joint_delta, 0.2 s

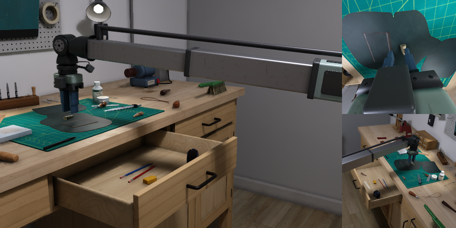R joints 60 95 320 317 0 -95 -78, 620 -980 184, 0 0 -100, 32 -95 0, 31. Camera 1133 276 497, -58 -77 -25, -80 60 0

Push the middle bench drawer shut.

R495508474474496509505500
